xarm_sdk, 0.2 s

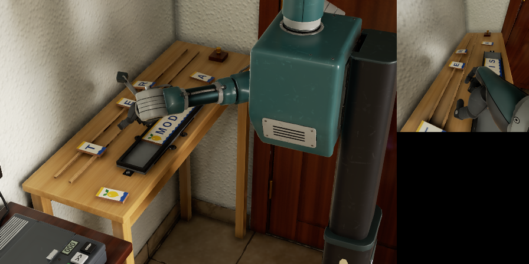R 575 -216 57, 66 3 -75, -4 -100 -7, 28, tips 16 17 107, 16 77 108, 6 43 74, -10 40 66, -22 39 59. Base. Camera -217 1095 1082, 33 -75 -58, -92 -39 -2
arm.set_servo_cartesian([575.3, -216.4, 56.5, -175.0, -40.9, -5.3])
arm.set_gripper_position(245)
arm.move_thumb(15.8, 17.4, 106.6)
arm.move_index(16.3, 76.6, 107.6)
arm.move_middle(6.4, 43.5, 73.9)
arm.move_ring(-10.1, 39.8, 65.6)
arm.move_little(-21.7, 39.3, 59.0)
base.move(0.0, 0.0, 0.0)

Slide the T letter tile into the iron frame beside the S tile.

arm.set_servo_cartesian([599.3, -166.7, 55.7, -177.9, -40.4, -3.5])
arm.set_gripper_position(247)
arm.move_thumb(15.7, 17.4, 106.5)
arm.move_index(16.3, 77.0, 107.6)
arm.move_middle(6.4, 43.5, 74.0)
arm.move_ring(-10.2, 39.8, 65.1)
arm.move_little(-21.5, 39.1, 59.2)
base.move(0.0, -0.2, 0.0)
